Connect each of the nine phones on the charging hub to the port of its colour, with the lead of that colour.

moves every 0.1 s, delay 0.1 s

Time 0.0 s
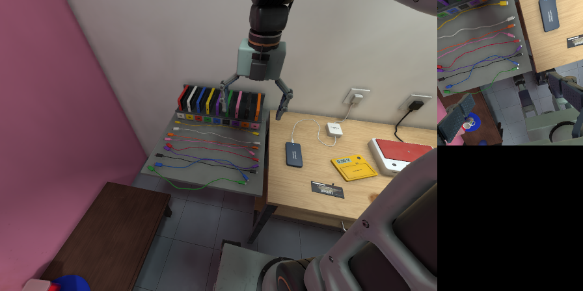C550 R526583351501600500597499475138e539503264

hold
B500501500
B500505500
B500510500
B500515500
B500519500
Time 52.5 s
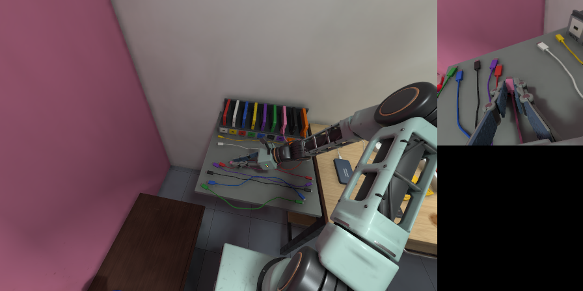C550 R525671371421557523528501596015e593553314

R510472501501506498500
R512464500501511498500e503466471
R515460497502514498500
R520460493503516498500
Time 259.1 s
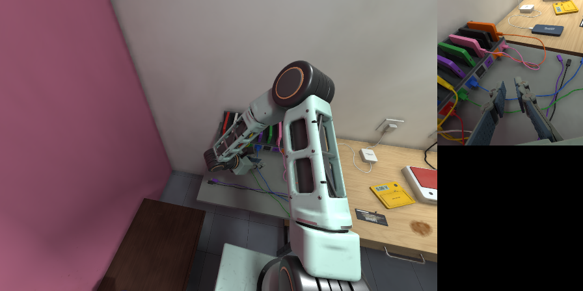C550 R550668366573559535544499410021e545552332

R514504477500518499500e506511505
R515505477500519500500e508508503
R514505477500518500500e496500500
R514504477500517499500e469486494
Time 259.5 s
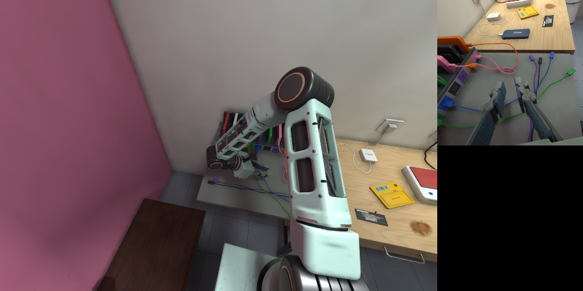C550 R556670356580559513517499401021e547556334

R514503477500518499500e460482492
R513503478500519500500e471488493
R514504478500519501500e485495496
R515504477500518500500e495499499
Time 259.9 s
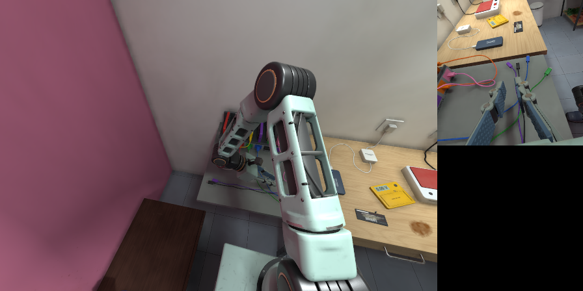C550 R563672344581558488486499401021e533551331

R515503478500518500500e499500500
R515504478500518500500e503501501
R514504478500518500500e506502502
R515504477500518500500e509503502
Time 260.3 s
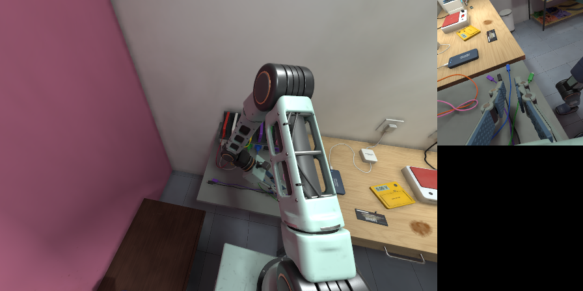C550 R570674335574558466459499409021e534551331

R516505477500518499500e512505503
R515506477500518500500e515505503
R514509478500518500500e516507504
R513513481500517500500e514512506
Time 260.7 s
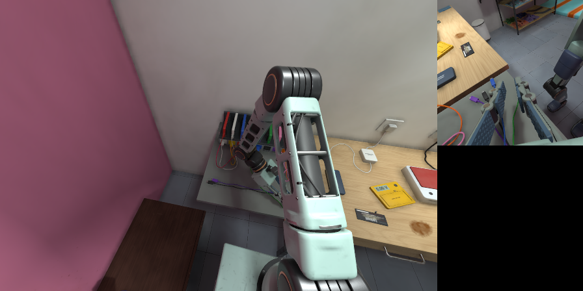C550 R577677324563558447436500423021e540554333

R510517486500515500500e509516507
R507519491500513500500e503519508
R503519496500510500500e497519507
R501516499500507500500e495516506
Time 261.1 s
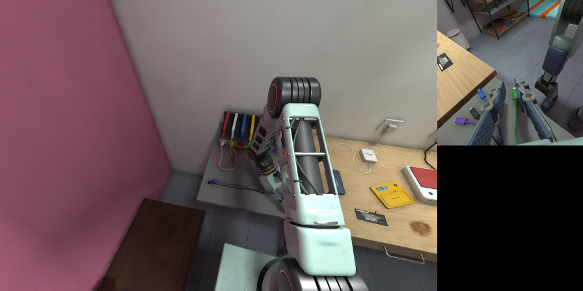C550 R580685320551557436422500438021e542562336

R500508500
R500502501
R500500500501500500500
hold
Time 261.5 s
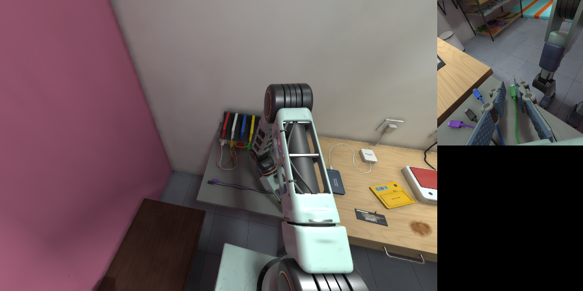C550 R580687320549557434420500440021e541564337

hold
R500505501
R500510501e492510503
R500512501e489512503
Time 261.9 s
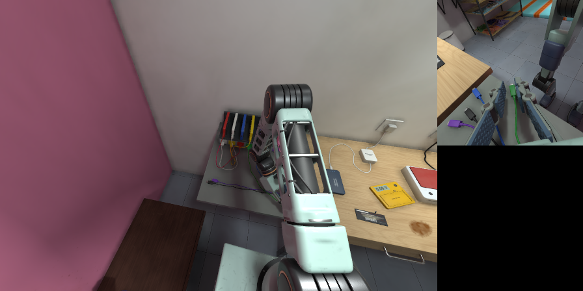C550 R580689320549558434420500440021e541565337

R500512501e491512503
R501511501e493512503
R500509501e493509502
R500505501
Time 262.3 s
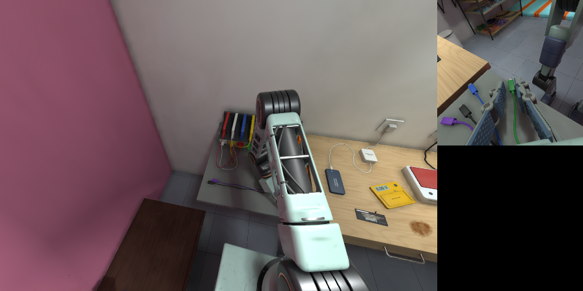C550 R580694321549557434420500440021e536571338

R499502500
hold
hold
R499502500500500500490
R499502500500500500490
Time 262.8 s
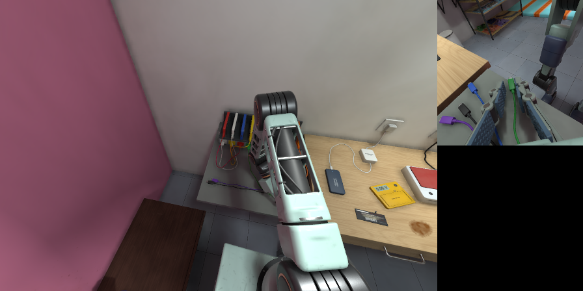C550 R580694321549557434420500440021e536571339

R500502500501500500481
hold
hold
hold
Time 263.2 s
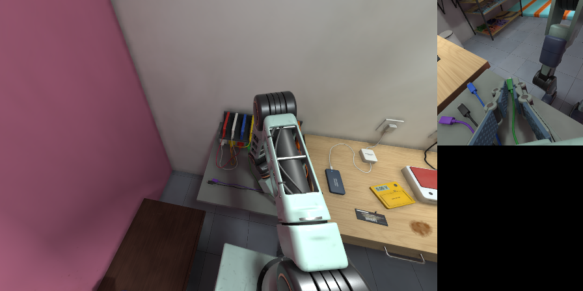C550 R580694321549557434420500440012e536571339

R501501501
R501500501e497500500
R498495504499499500500e489499499
R495487509498497500500e482495497
